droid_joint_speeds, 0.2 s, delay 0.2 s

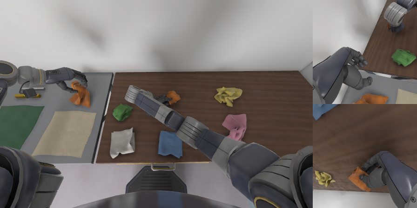R joints -26 45 -36 43 -17 -103 -66, 519 -76 863, 40 -91 -12, -4 11 -99, 1, tips 17 40 123, 22 58 127, 3 56 126, -13 49 122, -27 50 109. L joints 81 71 -81 79 113 -67 -63, 496 365 1000, 15 -19 -97, -61 76 -24, 36, tips 15 -21 124, 21 -72 125, 4 -72 125, -12 -72 122, -28 -74 109. Torso joints 623. Base. Head 0 57. Camera 103 3 1471, 54 0 -84, 0 -100 0

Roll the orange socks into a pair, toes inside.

[-0.03, 0.00, 0.00, -0.04, 0.01, 0.02, 0.03, 1.00, 0.000, 0.000, 0.000, 0.000, 0.000, 0.000, 0.000, 0.000, 0.000, 0.000, 0.000, 0.000, 0.000, 0.000, 0.000, 0.00, 0.00, 0.00, 0.00, 0.00, 0.00, 0.00, 0.63, 0.000, 0.000, 0.000, 0.000, 0.000, 0.000, 0.000, 0.000, 0.000, 0.000, 0.000, 0.000, 0.000, 0.000, 0.000, 0.000, 0.000, 0.000, 0.00, 0.00, 0.00]
